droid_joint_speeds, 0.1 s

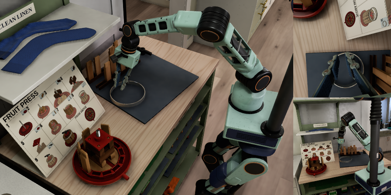R joints -45 36 -56 98 46 55 71, 582 70 162, 22 12 -97, 97 -17 19, 20. Torso joints 386. Base. Camera 155 1094 1108, 21 -70 -68, -96 -28 0

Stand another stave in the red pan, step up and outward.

[0.81, 0.02, 0.25, -0.10, 0.40, 0.14, -0.45, 0.85, 0.000, 0.000, 0.000, 0.00]
